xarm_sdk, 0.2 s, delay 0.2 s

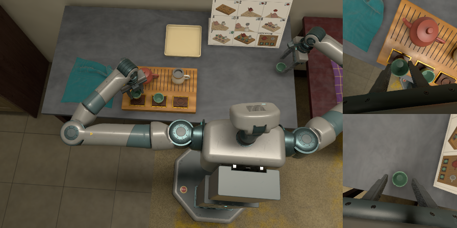R 560 -275 872, -2 20 -98, 100 9 -1, 74. L 318 479 919, 0 0 -100, 58 -82 0, 51. Base. Camera -226 232 2264, 32 4 -95, 8 -100 -2
right.set_servo_cartesian([560.3, -275.2, 872.2, -179.7, -11.9, 95.0])
right.set_gripper_position(488)
left.set_servo_cartesian([317.8, 479.1, 919.4, 180.0, 0.3, 35.2])
left.set_gripper_position(339)
base.move(0.0, 0.0, 0.0)

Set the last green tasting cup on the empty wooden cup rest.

right.set_servo_cartesian([561.0, -275.1, 872.2, -179.7, -11.8, 95.0])
left.set_servo_cartesian([313.6, 481.6, 891.0, 180.1, 0.1, 35.2])
left.set_gripper_position(254)
base.move(0.1, -0.1, 0.0)
